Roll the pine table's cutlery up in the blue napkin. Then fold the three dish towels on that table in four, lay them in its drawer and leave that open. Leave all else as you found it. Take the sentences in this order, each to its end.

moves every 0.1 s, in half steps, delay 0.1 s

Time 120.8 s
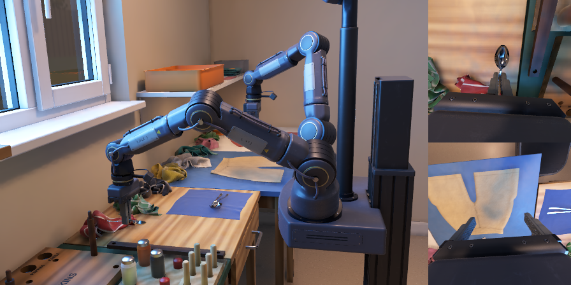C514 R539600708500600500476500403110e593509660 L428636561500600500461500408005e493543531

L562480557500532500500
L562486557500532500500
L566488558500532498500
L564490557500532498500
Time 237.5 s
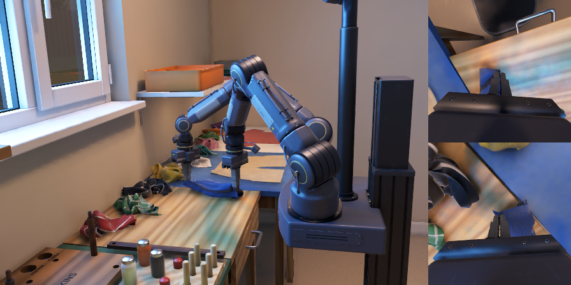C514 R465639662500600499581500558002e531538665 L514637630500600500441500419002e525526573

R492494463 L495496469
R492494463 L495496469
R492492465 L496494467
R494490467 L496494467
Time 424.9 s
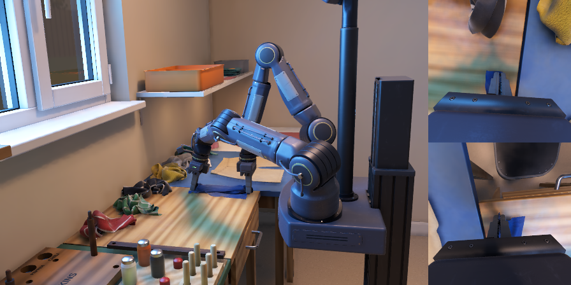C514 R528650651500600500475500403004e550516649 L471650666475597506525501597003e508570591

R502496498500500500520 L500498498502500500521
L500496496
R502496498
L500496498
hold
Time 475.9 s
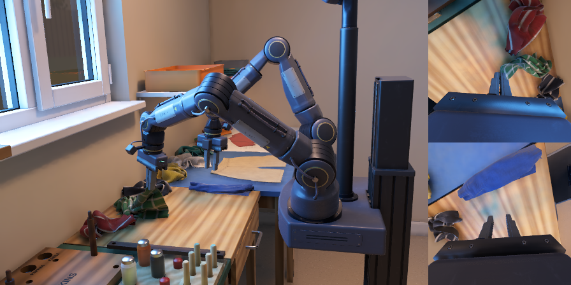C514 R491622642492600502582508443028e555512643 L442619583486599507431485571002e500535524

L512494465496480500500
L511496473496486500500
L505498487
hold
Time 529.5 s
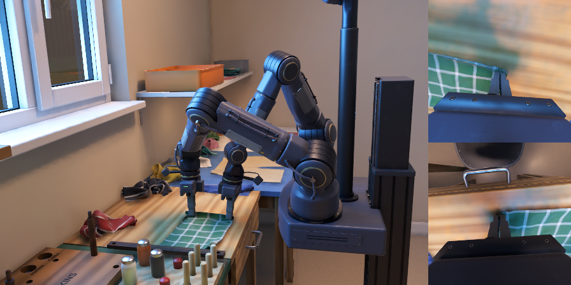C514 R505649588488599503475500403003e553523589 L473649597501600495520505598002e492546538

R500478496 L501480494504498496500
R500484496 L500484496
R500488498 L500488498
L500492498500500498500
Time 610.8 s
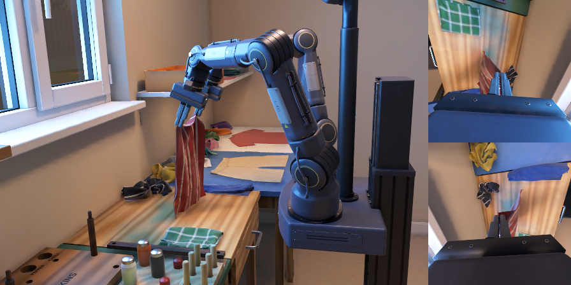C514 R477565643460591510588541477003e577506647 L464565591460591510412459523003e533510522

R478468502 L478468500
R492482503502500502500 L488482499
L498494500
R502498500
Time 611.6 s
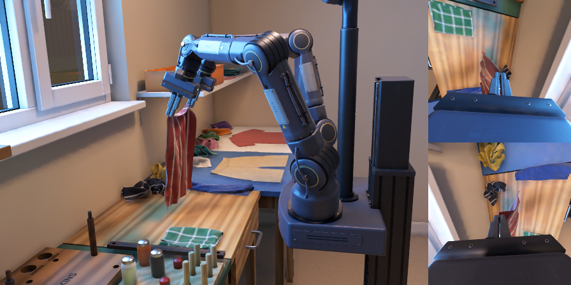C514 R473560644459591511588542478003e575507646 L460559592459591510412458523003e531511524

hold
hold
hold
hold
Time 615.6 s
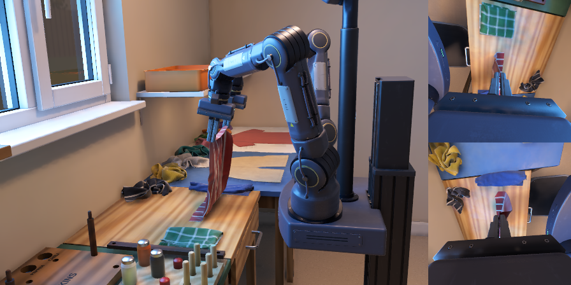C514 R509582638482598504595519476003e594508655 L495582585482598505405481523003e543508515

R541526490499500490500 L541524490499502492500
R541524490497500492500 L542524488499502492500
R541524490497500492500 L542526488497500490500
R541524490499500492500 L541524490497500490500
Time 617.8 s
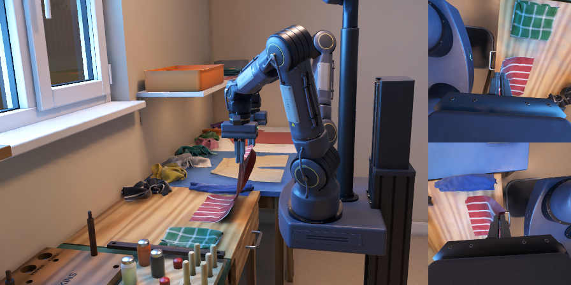C514 R531601633500600500597500475003e597508657 L517601580500600500403500524003e543508515

R518550498497500490500 L519550496497500488500
R514552500497500490500 L512550497497500490500
R512552499497500490500 L510550499497500490500
R506548499497500490500 L506550499497500488500
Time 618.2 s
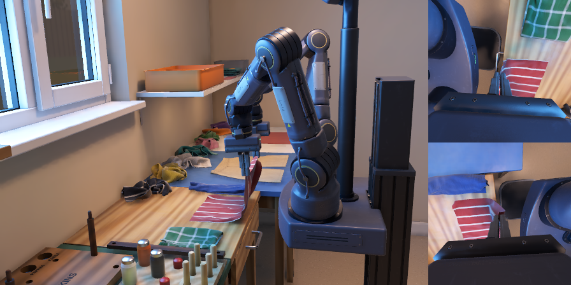C514 R535612633508600498597491475003e588507653 L521612579509600498403509524003e535510520

R494540503498500486500 L492542501498500486500
R477528508496500483500e421502469 L477530506496500483500
R463516510496500485500 L463516508498500486500
R455506511497500488500 L455508511497500488500
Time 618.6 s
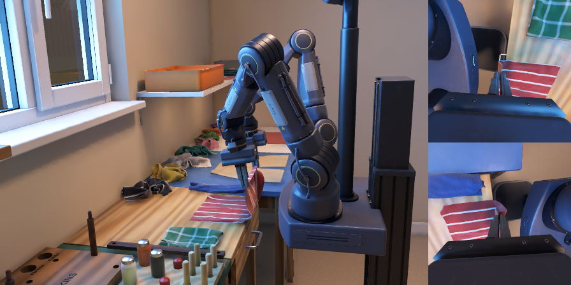C514 R532620634519598495595480476003e572507648 L518620580520598495405521524003e524514526

R452504513497500490500 L450504513497500490500
R450506513497500492500 L450506513497500492500
R450512513497500492500 L451512511497500492500
R453516511499500492500 L453518511499500490500
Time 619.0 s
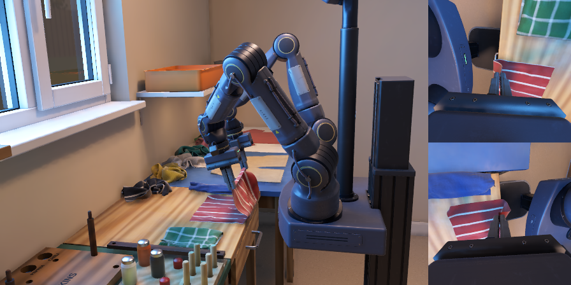C514 R521622637527596493593472476003e559511646 L506622583528596493407529524003e515520530

R455520511499500490500 L455522511499500490500
R457524511497500492500 L457524509497500492500
R457528511497500492500 L457526511497500494500
R461528510499500492500 L458528512499500494500
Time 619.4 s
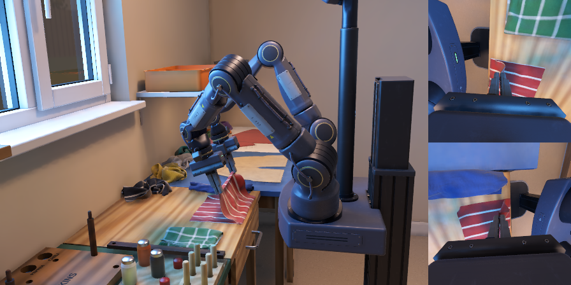C514 R510627640534594491591465477003e545518645 L496627585535593491410536523003e506528535

R461530510499500492500 L459530510499500492500
R461530510499500494500 L461532508499500492500
R461534510499500494500 L461536510499500492500
R465534508499500494500e448548494 L465536508497500494500
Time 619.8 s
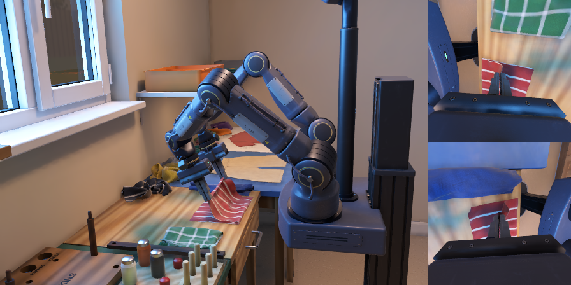C514 R501634642540591490588459478003e534527645 L487634588541591490412542522003e498538540

R473530507499500494500 L473530507498500496500
R483520504498500496500 L481520504500500498500
R492508501 L492508501500500498500
R498502500
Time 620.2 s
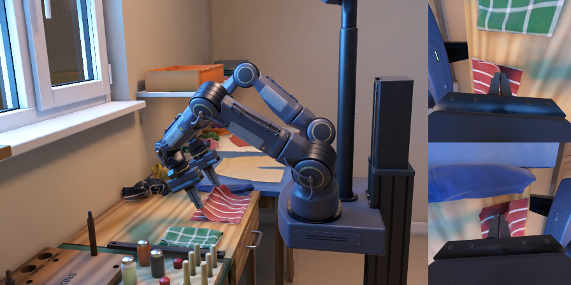C514 R496640644544589489587455478003e527534644 L481640589544589489414545522003e494544543

hold
hold
hold
R500502502 L498504500
R496508502500500498500 L494508501498500500500
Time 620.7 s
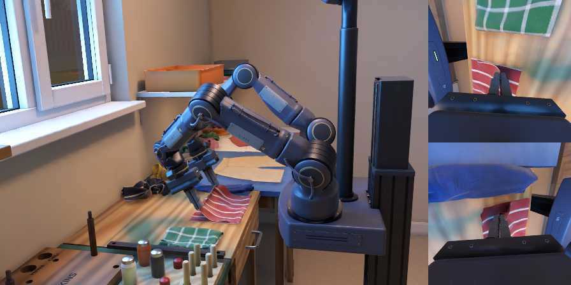C514 R495640644543589489587455478003e527534644 L481640589544589489414546522003e494544543

R492514503 L490512503
R490518503498500498500 L490516503
R492520503 L490520503
R492520503 L490520503
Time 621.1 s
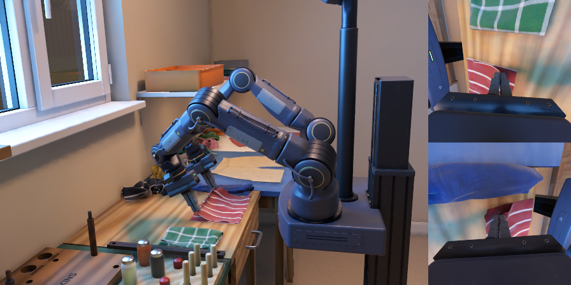C514 R493644645545588488586453478003e524538645 L478644590545589488414546522003e492548545

R492522503 L492522501
R492520501 L492520501
R494516501 L494518501
R498512502 L496512500500500500500
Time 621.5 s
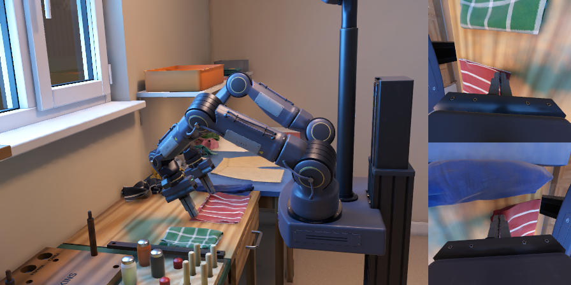C514 R491649645545588488586453478003e521542645 L476649591545589488414546522003e490552547

hold
L502500500
hold
hold
R500498500500500498512 L502498500500500498512
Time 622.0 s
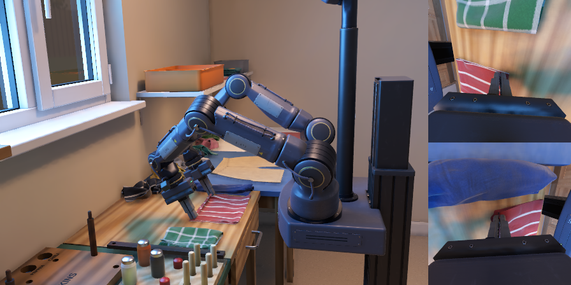C514 R491649645545588488586453478003e521543645 L476649591545589488414546521003e490553547

R500496500 L502496498
L502496498
R502498498502500500500
hold
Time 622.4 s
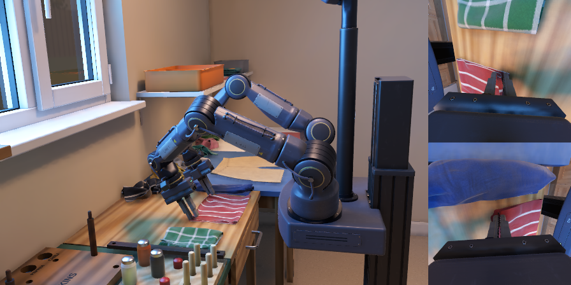C514 R491649645546588489585453478015e521543645 L476649591546588488414547522015e490553547

hold
hold
R498498502500500504500 L496500502502500504500
R492500503501500510500 L492500503503500508500
R487500505502500514500 L488500503505500513500
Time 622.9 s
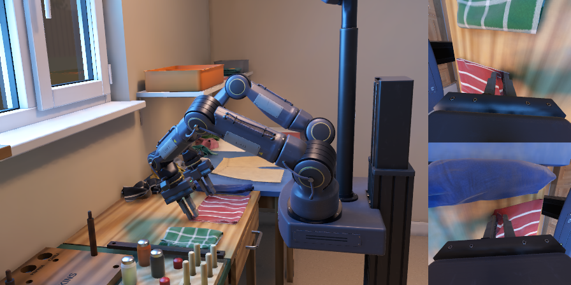C514 R490649646544589489586455478015e521542645 L475649591544589489414545522015e490552547

R483500504504500519500 L484500502504500517500
R483500504504500521500 L483500504504500521500
R485500504506500521500 L485500504506500521500
R485498504506500521500 L486500502506500521500
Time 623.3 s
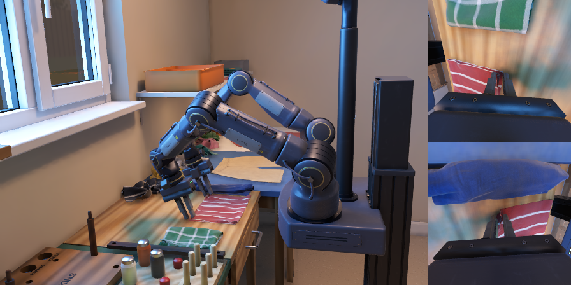C514 R487650647532594491592467477015e524538645 L472650592532594492409533523015e492548546

R486498502506500519500 L484498502506500521500
R483494504504500519500 L483494504504500519500
R483490504504500517500 L483490504504500517500
R488484503504500515500 L488484503504500515500
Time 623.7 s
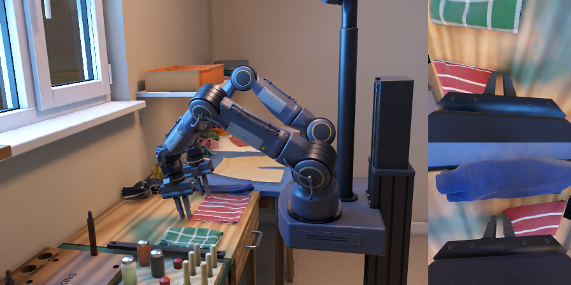C514 R483649648518598495595481476015e527534645 L468649593519598496405519524015e495543545

R492478499503500512503 L494478499503498512503
R496476498501498512500e517480492 L498476500503496510500
R498474498503494510504e517480492 L500474498503496510504
R498474496503492508500e517482496 L500474496501494508500
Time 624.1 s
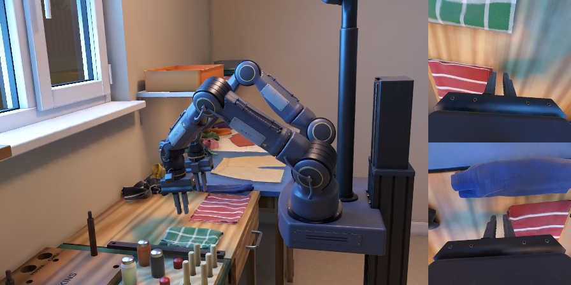C514 R481645648509600497597491477017e531529643 L466645593510600498403510523019e498538543

R498474496501494506500e514486500 L502476498499492506500
R500480496500494502500e510490499 L502480498500494504500
R502486496500496502500 L502486498500496502500
R502492498500498502500 L500492498
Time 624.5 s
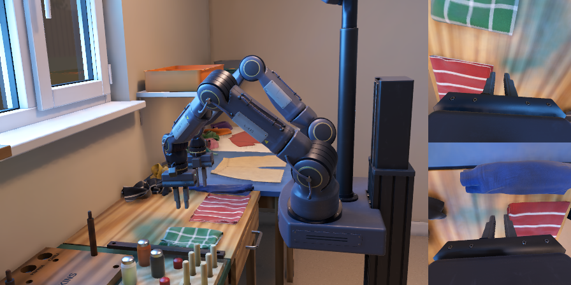C514 R481640647505600498598495481019e534526643 L466640593505600499402505518019e501534543

hold
L502498500
hold
R502498498 L502498500500500500503
R509494493500506500500 L502496500502506500500
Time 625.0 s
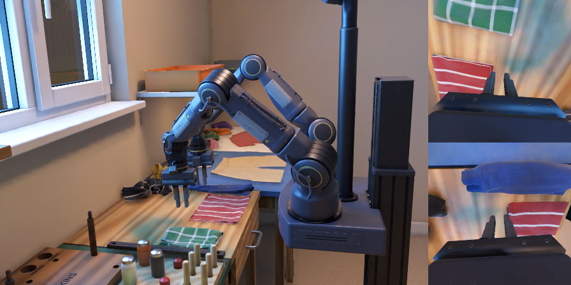C514 R481639647505600498598495482019e535526643 L466639593505600499402505518019e501534543

R517490488502514502503 L502494500502514502504
R528486479502524502500 L504492498502524502500
R535482472502530504504 L506490499502530502506
R538480468504532504500 L504490498502532504500
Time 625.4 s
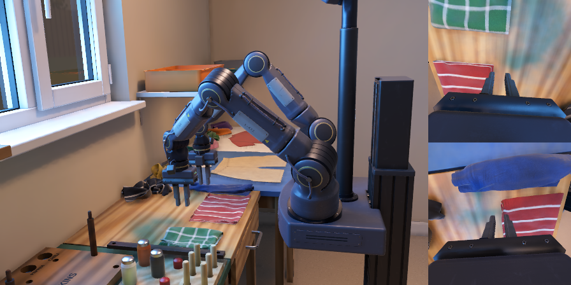C514 R486637643502600499594497466022e539521640 L467638593504600499406504533025e501533541

R538482468504534504500 L506490501502534504500
R534486465502534504500 L506492501502534502500
R532488463500532504500 L506494501502532502504
R532490461500532504500 L506494501502534502500
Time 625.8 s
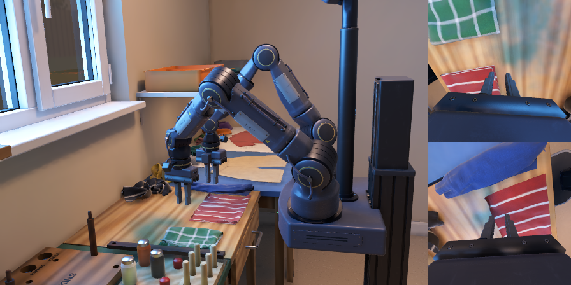C514 R493634635499600500583501444023e546516634 L468637593502600500417501556029e502533539

R530490461502532504503 L506494499500534502500
R528492461502534504500 L506496499500532502500
R526494461500534502504 L506496501500532502504
R526496461500532502500 L508496501502532502500
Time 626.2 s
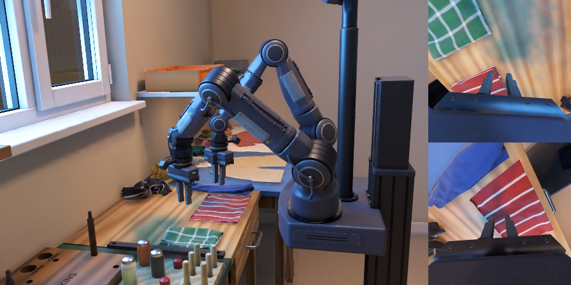C514 R499632627496600501566503425023e551513626 L469636593500600500434500575033e501533537

R525498456500532504504 L508498501500534500500
R523500454500532504500e519496454 L508500499500534500500
R522502450498534504500e518498450 L510500501500534500505
R520504446497534506500 L510500499502532500500
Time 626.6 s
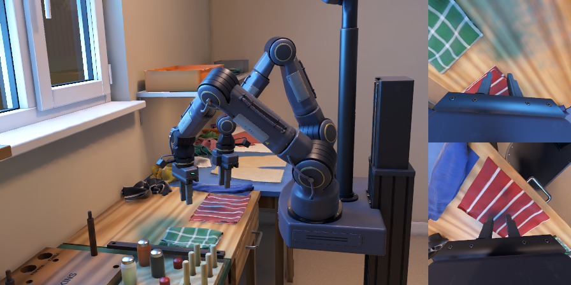C514 R504632616494600502545504411027e556512617 L470636593500600500456500590038e501533535

R520504446499532506503 L510502501502532500500
R518506444500532504500 L512504499500532500500
R516508443498532504500 L512504499500532500503
R514510441496532504500 L512504501502534500500
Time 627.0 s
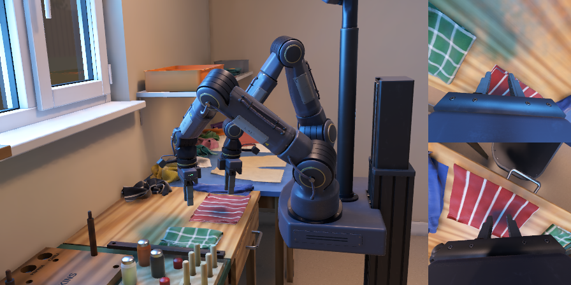C514 R507634604490600503521505402030e560513605 L472637593500600501478499598041e500534534

R514512441498532504500 L512504501502534500500
R512514443498532504500 L512506499500532500500
R510516445496532504500 L512510499500532500500
R508524449496534502500 L512518501502534500500
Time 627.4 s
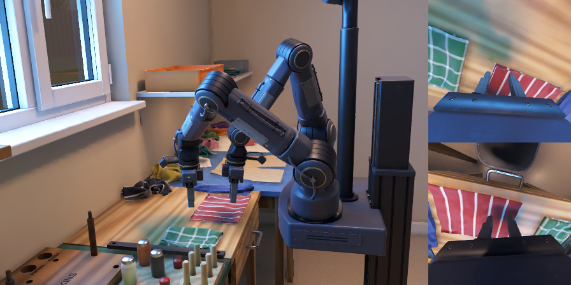C514 R510637592489599503497503400030e563516593 L474638593501600501504499600041e499536532

R505534454498532502500 L512526501502532500500
R504538464498526502500 L510530499502524502500
R503534476500518500500 L508530501500518502500
R501518488500508500500 L504518500500510500500
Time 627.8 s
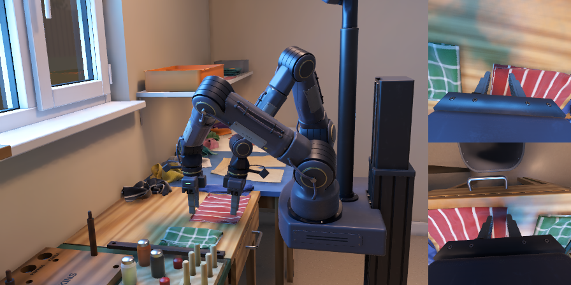C514 R510645584489599505476502403030e562523583 L476645593500600502523498597041e496539532

hold
R502498500
L504498502
hold
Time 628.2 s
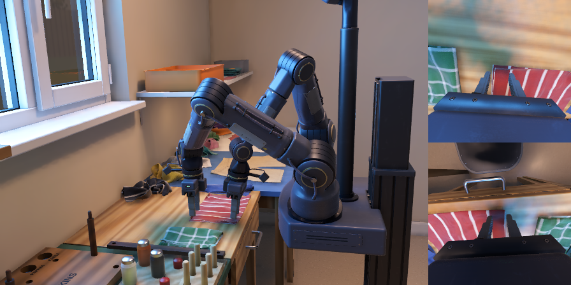C514 R510646583489599505476502403030e562523582 L476646593501600503525497597041e496540532

hold
R502498502
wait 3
R500504502 L502504500
R500510500 L502510500
